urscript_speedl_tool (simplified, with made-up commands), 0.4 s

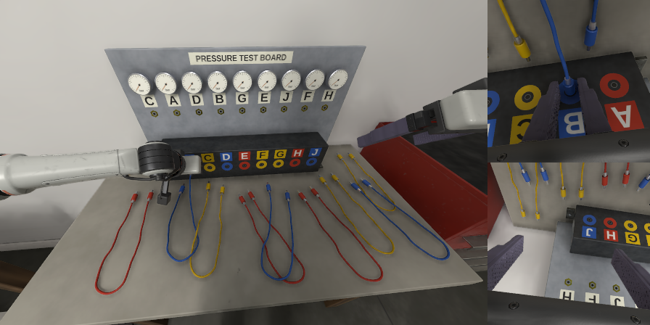R 342 211 312, -4 77 64, -100 0 -7, 128. L -192 416 418, -5 77 64, -100 0 -8, 26. Base. Head -4 42. Camera 485, 0 67 74, 100 0 0

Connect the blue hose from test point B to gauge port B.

right: speedl(in_tool([0.000, 0.000, 0.000, 0.00, 0.00, 0.00]), a=5)
right: rq_move(0)
left: speedl(in_tool([0.000, 0.000, -0.020, 0.00, 0.01, 0.00]), a=5)
left: rq_move(203)
set_base([0.000, 0.000, 0.000])
set_head([0.00, 0.00])
